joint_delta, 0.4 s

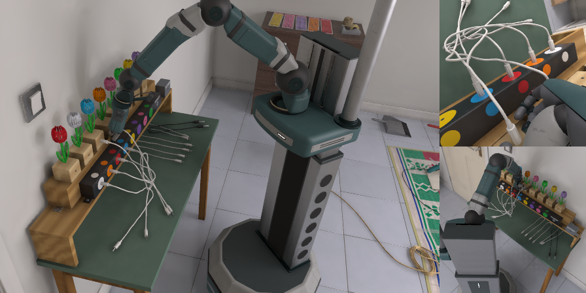R joints 27 46 92 19 -92, 585 -309 245, 1 -68 -73, 55 62 -57, 22, tips 17 21 106, 16 73 108, 6 43 74. Torso joints 730. Base. Camera 878 855 1040, -44 -68 -59, -86 50 7

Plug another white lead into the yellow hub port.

R497455564475527500t500500500i500500500m500500501 B500500500
